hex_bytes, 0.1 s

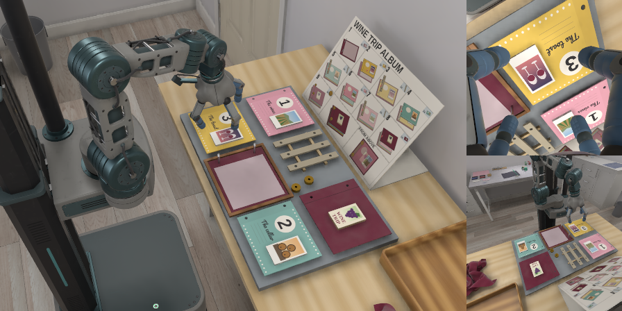R -42 973 1045, 8 97 23, 77 -21 60, 108, tips 0 -64 158, 63 0 158, 0 63 158, -63 0 158. Base. Camera 1111, 0 74 67, 100 0 0

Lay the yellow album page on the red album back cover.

7FF81683785E7EE735533800800800800800800800800800800800800800800800
